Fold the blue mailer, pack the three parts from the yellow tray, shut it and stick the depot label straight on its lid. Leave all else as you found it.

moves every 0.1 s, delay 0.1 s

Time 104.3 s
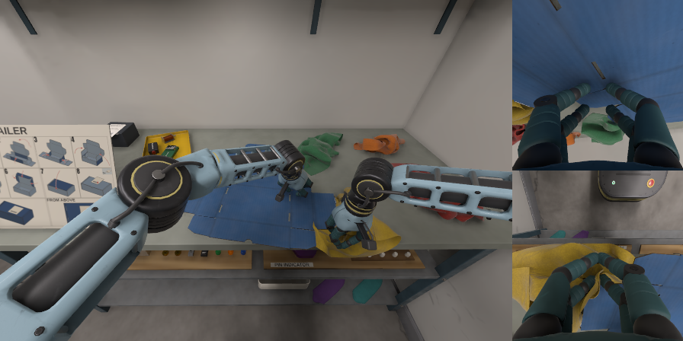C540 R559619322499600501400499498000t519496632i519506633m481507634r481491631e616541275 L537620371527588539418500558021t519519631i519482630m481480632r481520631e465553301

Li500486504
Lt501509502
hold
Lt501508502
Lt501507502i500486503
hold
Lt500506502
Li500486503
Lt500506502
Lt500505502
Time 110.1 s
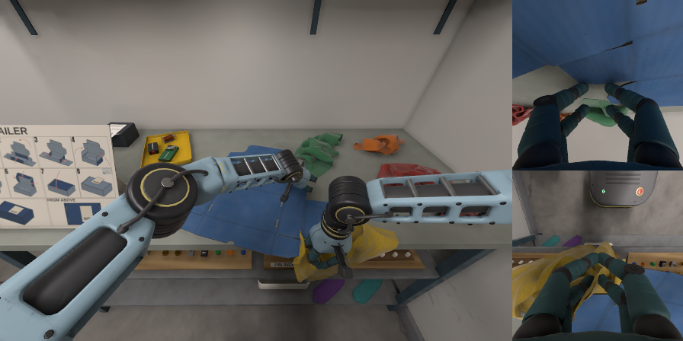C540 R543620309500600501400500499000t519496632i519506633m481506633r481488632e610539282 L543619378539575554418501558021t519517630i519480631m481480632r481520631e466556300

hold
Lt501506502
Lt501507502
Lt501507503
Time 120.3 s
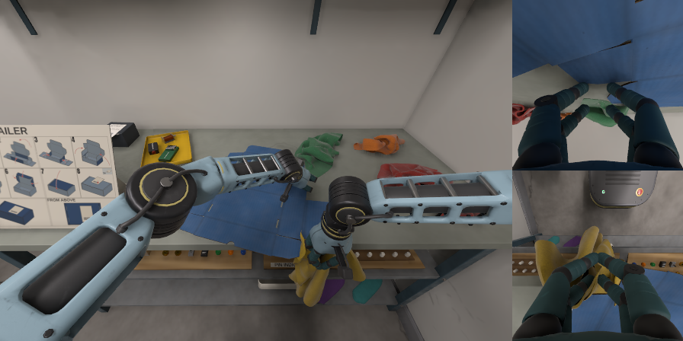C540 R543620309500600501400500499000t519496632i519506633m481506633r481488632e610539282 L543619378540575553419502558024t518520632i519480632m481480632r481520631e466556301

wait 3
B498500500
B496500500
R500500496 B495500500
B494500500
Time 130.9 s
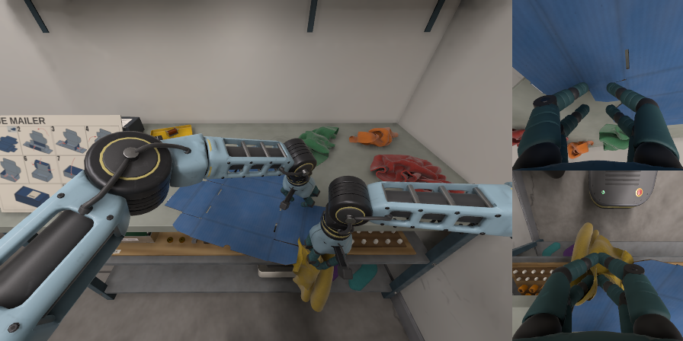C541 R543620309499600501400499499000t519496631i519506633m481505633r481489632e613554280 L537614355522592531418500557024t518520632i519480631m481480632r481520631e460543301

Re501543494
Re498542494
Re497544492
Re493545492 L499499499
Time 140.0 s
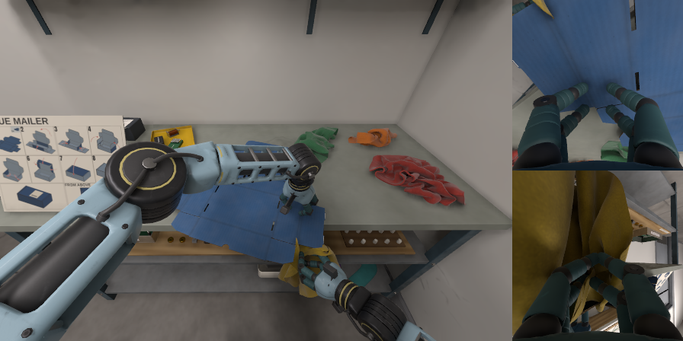C540 R536642318448543573419502441000t519496631i519506633m481495627r481481633e609601218 L535619352514596523418498557024t518520631i519480631m481480632r481520631e464547302

hold
Lt501500501
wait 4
Lt501501500
hold
Lt501501501
hold
hold
hold
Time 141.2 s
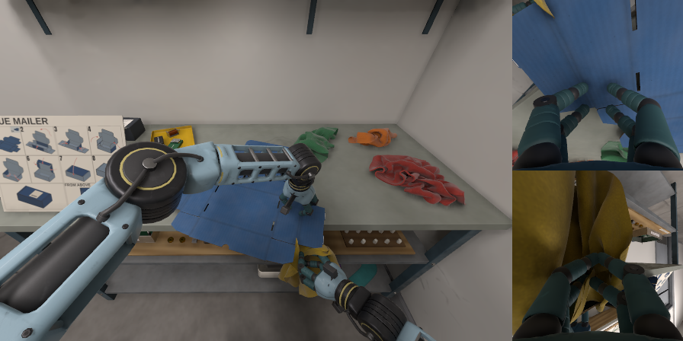C540 R536642318448543573419502441000t519496631i519506633m481495627r481481633e609601218 L535620352514596523418498557024t518520631i519480631m481480632r481520631e464547302

hold
hold
hold
hold
Lt501500502
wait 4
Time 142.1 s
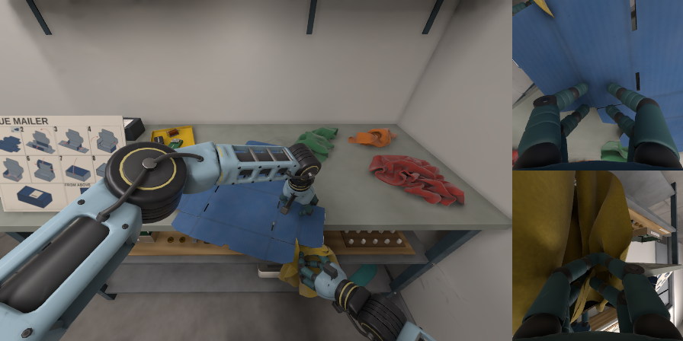C540 R536642318448543573419502441000t519496631i519506633m481495627r481481633e609601218 L535619352514596523418498557024t519520631i519480631m481480632r481520631e464547302

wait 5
Lt502501501
hold
hold
hold
Lt501501502
hold
hold
hold
hold
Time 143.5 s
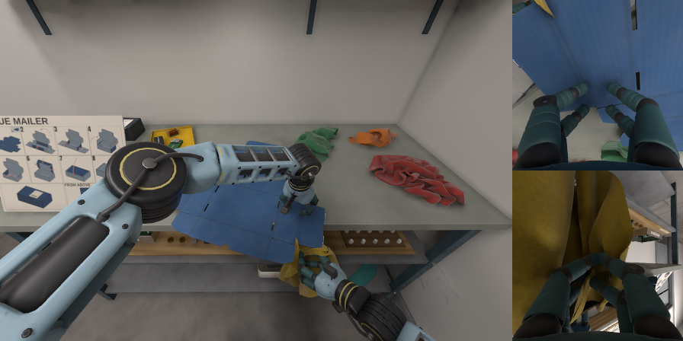C540 R536642318448543573419502441000t519496631i519506633m481495627r481481633e609601218 L535619352514596523418498557024t519520631i519480631m481480632r481520631e464547302

hold
hold
hold
Lt501501501
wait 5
Lt500501501
hold
hold
hold
hold
Lt501501502
hold
hold
hold
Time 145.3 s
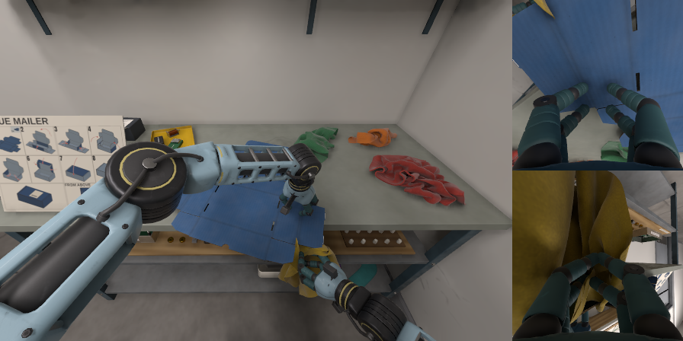C540 R536642318448543573419502441000t519496631i519506633m481495627r481481633e609601219 L535619352514596523418498557025t518520631i519480631m481480632r481520631e464547302

hold
Lt502501501
hold
hold
hold
Lt501501502
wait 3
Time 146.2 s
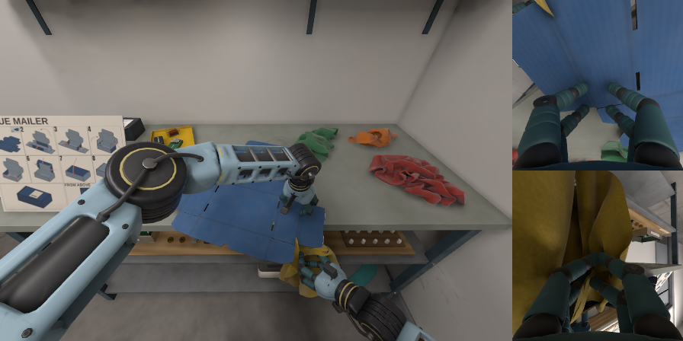C540 R536642318448543573419502441000t519496631i519506633m481495627r481481633e609601218 L535619352514596523418498557025t519520631i519480631m481480632r481520631e464547302

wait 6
Lt501501501
hold
hold
hold
hold
hold
R504502493493495496500e517485509
R508495483488489492500e532468517
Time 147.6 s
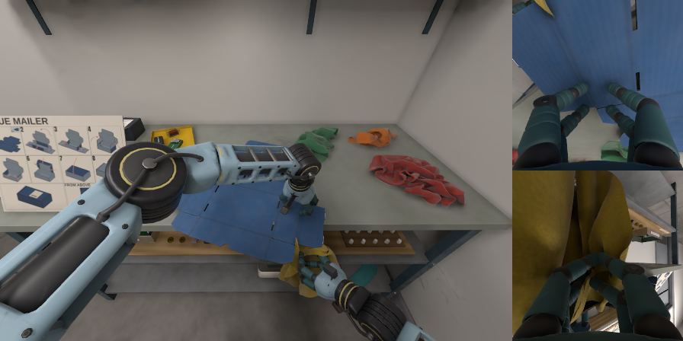C540 R536641317447545572420502441000t519496631i519506633m481495627r481481633e610600219 L536620352514596523418498557025t519520631i519480631m481480632r481520631e464547302

R508489479485483489500e542454529
R505486479484480488500
R503482482484480486500
R505478486483482483500
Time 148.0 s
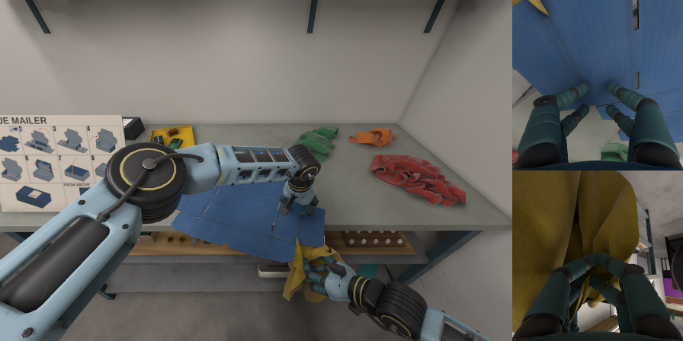C540 R538637309442562553433501425000t519496631i519506633m481495627r481481633e623584228 L536620351514596523418499557023t519520631i519480631m481480632r481520631e464547301

R507474490482486479500
R507471493480491475500 Lt500502501
R504470496479501473500 Lt499502501
R501469498477512473500e466550557
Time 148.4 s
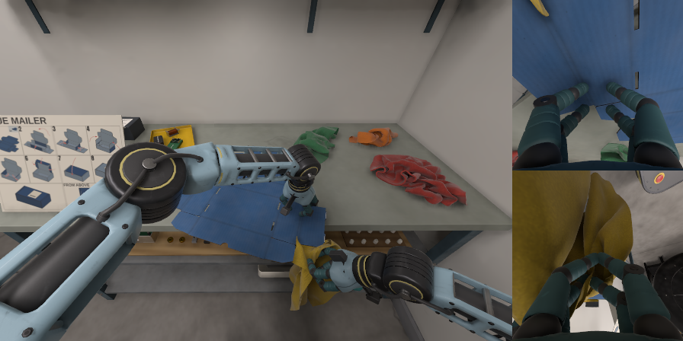C540 R541629307456584531442500419000t519496631i519506633m481495627r481481634e624581241 L536620351514596523418499557023t519519631i519480631m481480632r481520631e464547301

R496469500476524474500e453548574
R492470502476532476500e449528585 Lt499503501
R488473503477538480500e453505583 Lt499503502
R487477503480539484500e463486571
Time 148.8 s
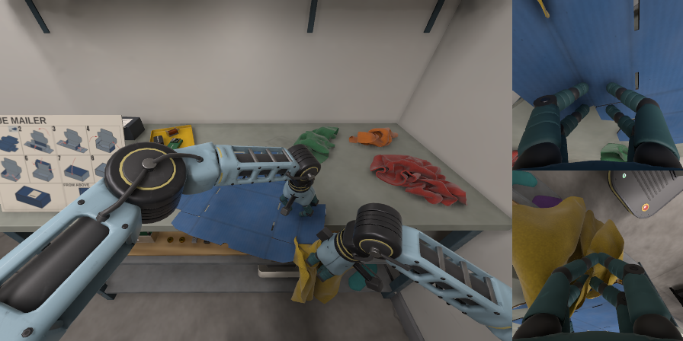C540 R540620307487598514419498441000t519496631i519506633m481495627r481481634e610593265 L536620351514596522418499557023t519519631i519480631m481480632r481520631e464547301

R491485502487529489500e478484546
R496491501493516494500e489488524 Lt499504502i500500501
hold
Rm500475481
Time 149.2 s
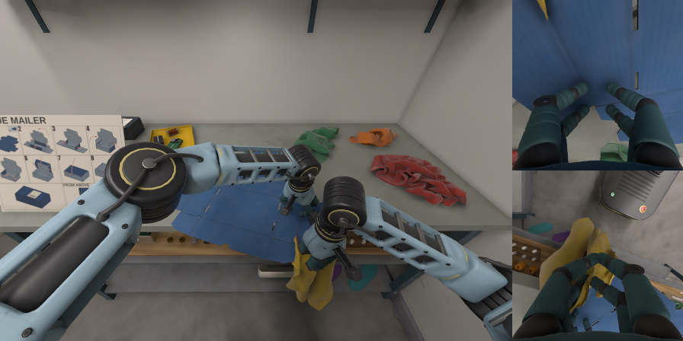C541 R538616307500600503407501464000t519496631i519506633m481495627r481481634e604589277 L536620351515596522418499557023t519519631i519480631m481480632r481520631e465547300

hold
Lt499504501
Lt499505501
hold
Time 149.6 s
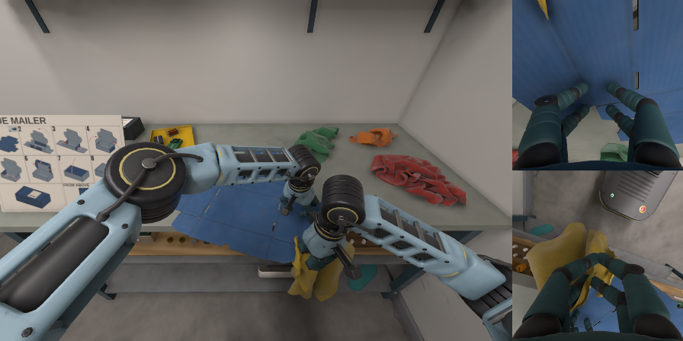C540 R538616307500600503407501464000t519496631i519506633m481495627r481481634e604589277 L536620351515596522418500557023t518520631i519480631m481480632r481520631e464547301

hold
hold
Lt500503501i500499500
Lt501503501
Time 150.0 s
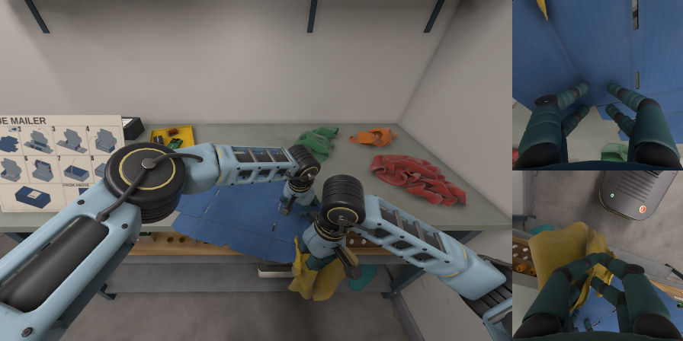C540 R538616307500600503407501464000t519496631i519506633m481495627r481481634e604589277 L536621351515596522418500557025t518521631i519480631m481480632r481520631e464547301

hold
Lt501503501
hold
Lt501502501
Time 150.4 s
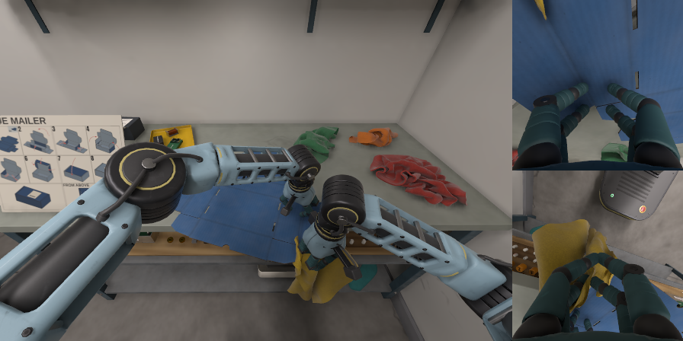C540 R538616307500600503407501464000t519496631i519506633m481495627r481481634e604589277 L536621351515596522418500557025t518521631i519480631m481480632r481520631e464547301

hold
Lt502502502
hold
Li500500501
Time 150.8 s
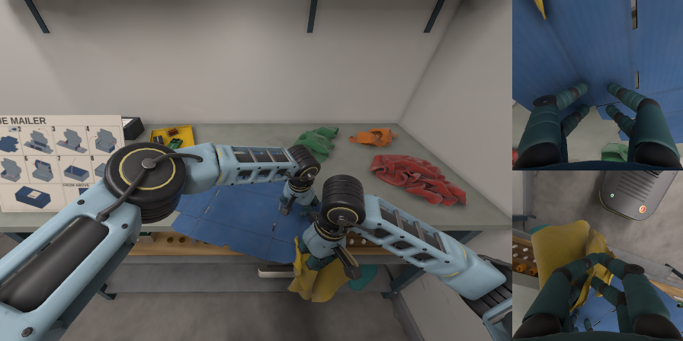C540 R538616307500600503407501464000t519496631i519506633m481495627r481481634e604589277 L536620351515596522418499557025t518520631i519479631m481480632r481520631e464547301

hold
hold
hold
hold
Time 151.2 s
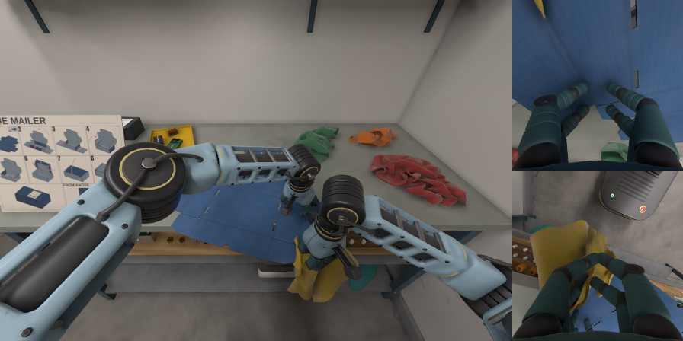C541 R538616307500600503407501464000t519496631i519506633m481495627r481481634e604589277 L536620351515596523418499558024t519520632i519480631m481480632r481520631e464547301

hold
hold
Lt501502500
hold
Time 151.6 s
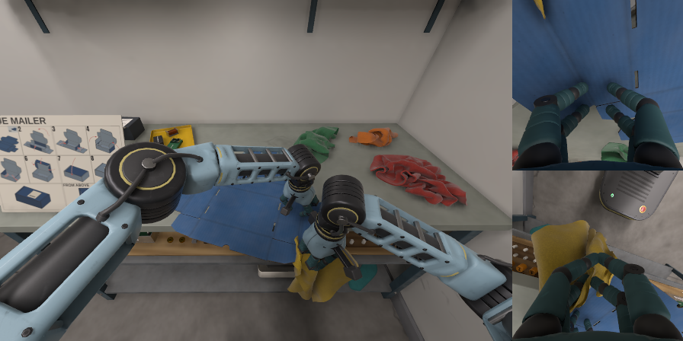C541 R538616307500600503407501464000t519496631i519506633m481495627r481481634e604589277 L536620351515596523418499558025t519520631i519480631m481480632r481520631e464547301

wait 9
Lt501501501
hold
hold
hold
Lt501501501
hold
hold
Lt502500501
hold
Li500501500
Li500501500
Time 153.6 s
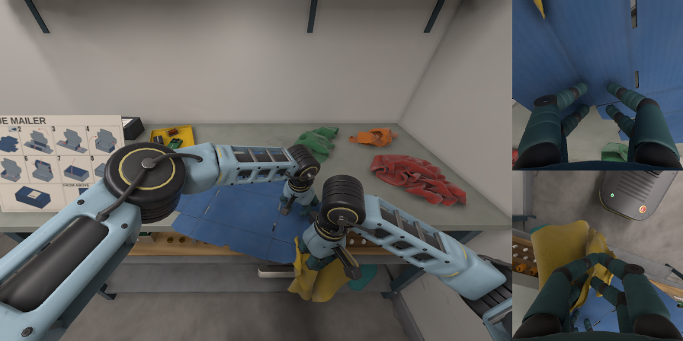C541 R538616307500600503407501464000t519496631i519506633m481495627r481481634e604589277 L536620351515596523418499558024t519520631i519479631m481480632r481520631e464547301

Lt501501501
hold
hold
hold
hold
hold
Li500502500
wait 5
R496500498499506500500e498497504 L499509499
R493500497497512500500e497495507 L499511499
R487502496497516500500e495493511 Li500503500
R483503495498517500500e493493512
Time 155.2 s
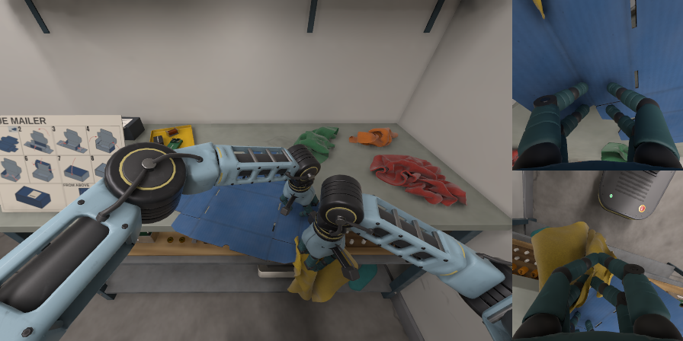C540 R537617307500600501404500472000t519496631i519506633m481495627r481481634e603587279 L536621351515596523418499558024t519520631i519479631m481480632r481520631e464547301

R481504494500516500500e491495512
R481504493500514500500e491497510 L499511499
R483503492500510501500e493498508
R487502492500506501500e496497506
